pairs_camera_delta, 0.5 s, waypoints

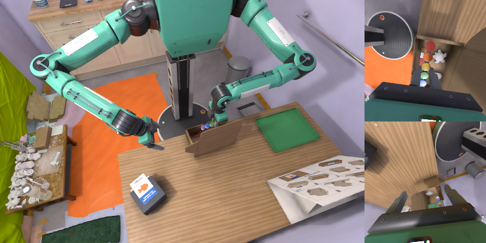R -102 71 807, 50 34 80, -17 -87 47, 100. L 171 5 913, 4 54 84, 32 79 -52, 20. Base. Camera 896, -3 -54 -84

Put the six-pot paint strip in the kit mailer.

R: position x=+1 y=-1 z=+0 | L: position x=-24 y=+62 z=+61 rotation rx=-0.3 ry=-0.2 rz=+0.1 grip=-6 | base forward=+0 left=+0 turn_left=+0.0
